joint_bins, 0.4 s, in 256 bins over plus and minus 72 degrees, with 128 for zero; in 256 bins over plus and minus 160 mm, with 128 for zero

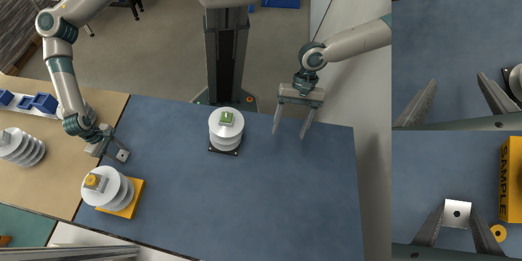R joints 51 65 -79 79 92 -54 -62, 560 -506 19, 9 24 -97, 93 -36 0, 48. L joints 92 40 -122 127 -142 62 -88, 572 158 180, 48 -13 -87, -25 -97 0, 80. Torso joints 847. Camera 909 -105 875, -47 -8 -88, 2 100 -10

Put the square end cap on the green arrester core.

130 129 128 130 128 126 130 77 128 128 128 128 128 128 128 159 128
